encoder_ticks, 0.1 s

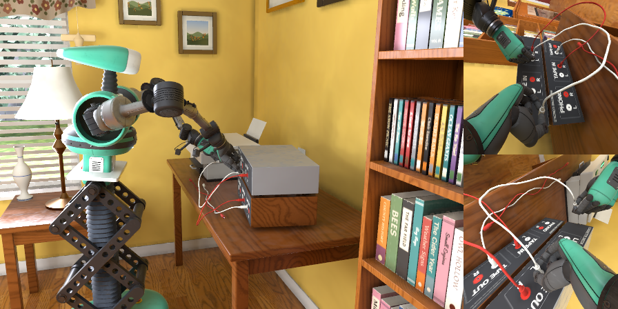R joints 117 35 -125 110 62 -36 -20, 545 -70 953, 68 -27 -68, 0 93 -38, 2, tips 15 34 123, 16 59 124, 7 43 73, -10 40 65, -21 39 59. L joints -54 122 33 130 -6 -33 57, 496 156 941, 68 17 -71, -38 91 -15, 1, tips 18 -34 106, 19 -57 108, 7 -45 64, -10 -43 57, -21 -42 52. Torso joints 275. Base. Camera 315 -1656 1380, 12 97 -22, 99 -12 0
3384,2449,622,3295,2759,1643,1820,2,15,34,123,16,59,124,7,43,73,-10,40,65,-21,39,59,1429,3439,2420,3523,1980,1672,2699,1,18,-34,106,19,-57,108,7,-45,64,-10,-43,57,-21,-42,52,275,0,0,2048

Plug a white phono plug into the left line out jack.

3384,2449,622,3295,2759,1643,1820,15,15,26,125,15,68,126,7,43,74,-10,40,66,-21,39,60,1429,3439,2420,3523,1980,1673,2699,0,18,-38,104,19,-53,106,7,-45,65,-10,-43,57,-21,-42,52,275,0,0,2048
